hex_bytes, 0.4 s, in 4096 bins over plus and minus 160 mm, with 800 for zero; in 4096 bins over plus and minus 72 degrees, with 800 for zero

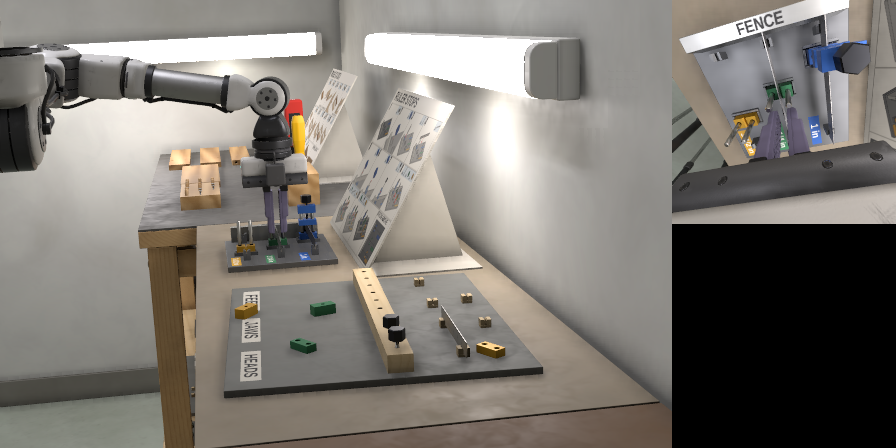R -119 346 1640, 0 100 0, 99 0 13, 10. Base. Camera 404, -1 21 98, 100 5 0

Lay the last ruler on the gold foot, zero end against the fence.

5468ED7867FD7FD80FE1B800800800
